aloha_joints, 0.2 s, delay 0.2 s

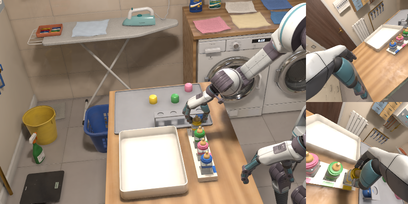R joints 24 33 -22 130 5 -110 59, 538 -249 125, -2 -1 -100, 85 -53 -2, 42, tips 20 27 153, 30 89 155, 6 89 154. L joints 58 72 -34 117 80 -73 8, 599 353 352, 1 0 -100, -87 50 0, 119, tips 21 14 152, 30 -130 154, 6 -130 154. Torso joints 556. Base. Camera 1194 942 1268, -27 -75 -60, -92 38 -6
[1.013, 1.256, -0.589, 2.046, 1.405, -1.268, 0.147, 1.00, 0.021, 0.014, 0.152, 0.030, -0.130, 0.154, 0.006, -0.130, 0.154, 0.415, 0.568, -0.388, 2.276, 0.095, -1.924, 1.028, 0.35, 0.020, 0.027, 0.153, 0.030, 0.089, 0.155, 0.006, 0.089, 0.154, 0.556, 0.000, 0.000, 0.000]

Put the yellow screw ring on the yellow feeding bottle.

[1.014, 1.257, -0.588, 2.046, 1.405, -1.268, 0.147, 1.00, 0.021, 0.014, 0.152, 0.030, -0.130, 0.154, 0.006, -0.130, 0.154, 0.415, 0.568, -0.390, 2.275, 0.094, -1.926, 1.028, 0.39, 0.020, 0.023, 0.153, 0.031, 0.092, 0.155, 0.006, 0.093, 0.154, 0.555, 0.000, 0.000, 0.000]
